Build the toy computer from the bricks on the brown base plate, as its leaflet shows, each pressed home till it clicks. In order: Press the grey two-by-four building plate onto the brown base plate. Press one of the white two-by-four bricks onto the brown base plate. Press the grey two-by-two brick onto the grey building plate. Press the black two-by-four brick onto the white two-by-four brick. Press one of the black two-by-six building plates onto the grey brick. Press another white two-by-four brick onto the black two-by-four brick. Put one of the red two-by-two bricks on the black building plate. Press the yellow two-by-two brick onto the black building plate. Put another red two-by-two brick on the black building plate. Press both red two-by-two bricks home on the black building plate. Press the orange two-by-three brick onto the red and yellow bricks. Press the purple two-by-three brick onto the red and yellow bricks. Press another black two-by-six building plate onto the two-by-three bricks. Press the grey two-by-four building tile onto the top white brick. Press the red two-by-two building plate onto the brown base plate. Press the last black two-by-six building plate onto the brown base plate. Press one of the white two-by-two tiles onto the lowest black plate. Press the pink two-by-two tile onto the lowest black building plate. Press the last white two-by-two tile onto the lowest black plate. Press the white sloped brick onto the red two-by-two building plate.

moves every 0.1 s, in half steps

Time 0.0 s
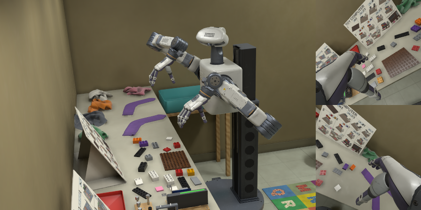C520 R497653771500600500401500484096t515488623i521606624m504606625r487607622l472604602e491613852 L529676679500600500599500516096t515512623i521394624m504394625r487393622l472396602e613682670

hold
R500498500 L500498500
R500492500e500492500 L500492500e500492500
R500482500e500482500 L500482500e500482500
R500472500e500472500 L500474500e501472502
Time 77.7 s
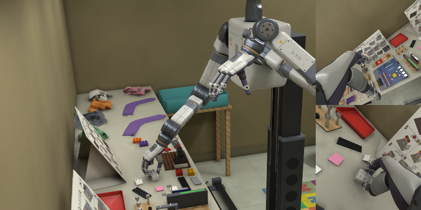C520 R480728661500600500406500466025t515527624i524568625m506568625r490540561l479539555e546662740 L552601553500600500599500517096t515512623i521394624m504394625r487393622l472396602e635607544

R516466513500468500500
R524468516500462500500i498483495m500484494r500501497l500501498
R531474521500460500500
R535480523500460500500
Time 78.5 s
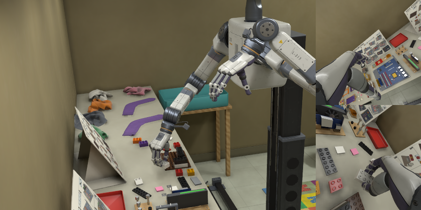C520 R491718669500600500435500424025t515527624i524568625m507568625r490541556l478541551e540653762 L552601553500600500599500517096t515512623i521394624m504394625r487393622l472396602e635607544

R535486523500462500500
R536486524502460499500
R536486524500460497500
R535484523499460498500
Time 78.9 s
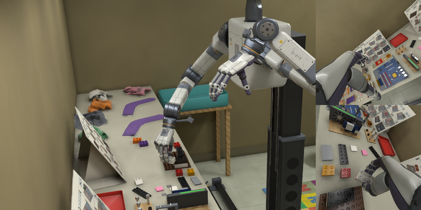C520 R498715674500600500457500410025t515527624i524568625m507568625r490543556l478541551e536645770 L552601553500600500599500517096t515512623i521394624m504394625r487393622l472396602e635607544

R535484523499462498500
R535484523500462500500
R536486524500460500500e474454525
R536488524500460500500e476458521
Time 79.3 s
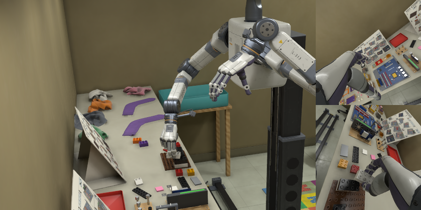C520 R505713678499600500482500402025t515527624i524568625m507568625r490543556l478541551e532637776 L552601553500600500599500517096t515512623i521394624m504394625r487393622l472396602e635607544

R533492524499460498500
R532506520500462497500
R525518518502466499500
R516526510500476500500
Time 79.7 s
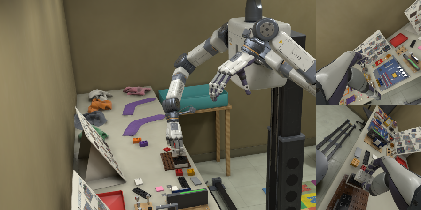C520 R512713682500600500507500400025t515527624i524568625m507568625r490543556l478541551e529632778 L552601553500600500599500517096t515512623i521394624m504394625r487393622l472396602e635607544

R508524504500488500500
R503516500
hold
hold
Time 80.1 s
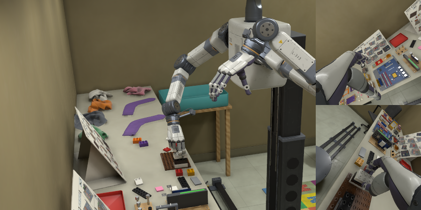C520 R513716683500600500513500401025t515527624i524568625m507568625r490543556l478541551e529633777 L552601553500600500599500517096t515512623i521394624m504394625r487393622l472396602e635607544

hold
R498504501500502500500t505531488r499500500
R498510501500504500500
R498512501
R500510500
